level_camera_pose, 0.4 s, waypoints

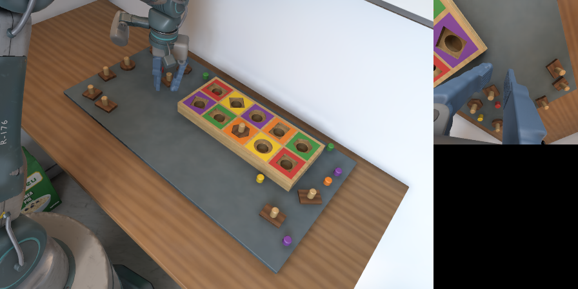R -101 580 664, -10 99 0, -99 -10 1, 26. Base. Camera 659, 7 78 63, 100 -9 0
R475645416490599500401490501026 B500500500

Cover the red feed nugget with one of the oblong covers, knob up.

R435648409500600499400500501026
